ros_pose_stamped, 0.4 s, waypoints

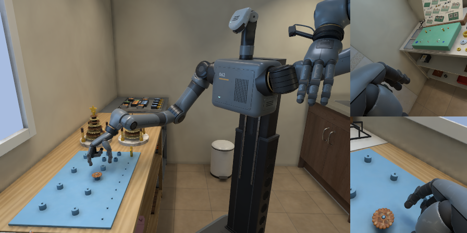R 683 -279 74, 12 29 -95, 90 -44 -2, 44, tips 17 5 124, 27 87 125, 6 44 75, -13 40 66. L 393 441 476, 0 0 -100, -94 -34 0, 96, tips 17 13 122, 29 -106 123, 6 -107 125, -18 -107 121. Base. Camera 1006 690 596, -59 -75 -30, -79 61 1
right_pose: {position: {x: 0.6826, y: -0.2788, z: 0.0736}, orientation: {x: -0.837, y: -0.523, z: -0.131, w: 0.094}}
right_gripper: {position: 0.0437}
right_thumb: {thumb_x: 0.0166, thumb_y: 0.0049, thumb_z: 0.1237}
right_index: {index_x: 0.0272, index_y: 0.0865, index_z: 0.1252}
right_middle: {middle_x: 0.0056, middle_y: 0.0438, middle_z: 0.0747}
right_ring: {ring_x: -0.0131, ring_y: 0.0404, ring_z: 0.0663}
left_pose: {position: {x: 0.3932, y: 0.4410, z: 0.4757}, orientation: {x: -0.819, y: 0.574, z: 0.000, w: 0.001}}
left_gripper: {position: 0.0960}
left_thumb: {thumb_x: 0.0169, thumb_y: 0.0126, thumb_z: 0.1220}
left_index: {index_x: 0.0291, index_y: -0.1060, index_z: 0.1235}
left_middle: {middle_x: 0.0056, middle_y: -0.1069, middle_z: 0.1246}
left_ring: {ring_x: -0.0180, ring_y: -0.1070, ring_z: 0.1210}
base: {forward: 0.0000, left: 0.0000, turn_left: 0.000}

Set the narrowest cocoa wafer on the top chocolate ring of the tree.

right_pose: {position: {x: 0.7139, y: -0.2505, z: 0.0435}, orientation: {x: -0.838, y: -0.519, z: -0.138, w: 0.092}}
right_gripper: {position: 0.0428}
right_thumb: {thumb_x: 0.0166, thumb_y: 0.0059, thumb_z: 0.1237}
right_index: {index_x: 0.0272, index_y: 0.0855, index_z: 0.1252}
right_middle: {middle_x: 0.0056, middle_y: 0.0441, middle_z: 0.0740}
right_ring: {ring_x: -0.0132, ring_y: 0.0403, ring_z: 0.0664}
left_pose: {position: {x: 0.3931, y: 0.4408, z: 0.4758}, orientation: {x: -0.819, y: 0.574, z: 0.000, w: 0.001}}
